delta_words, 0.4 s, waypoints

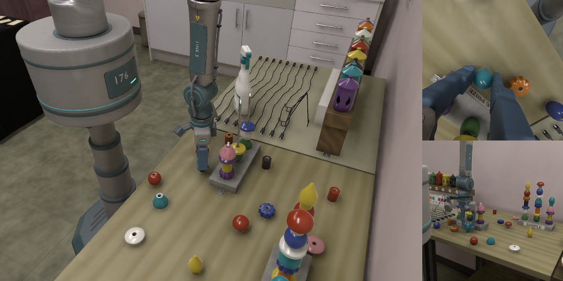R -28 698 779, 0 100 0, -9 0 100, 35. Base. Camera 731, 0 62 78, 100 0 0

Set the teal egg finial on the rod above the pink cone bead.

R right 1 up 102 near 1 tipaway 1 ccw 27 tipleft 1 close 10 B500500500
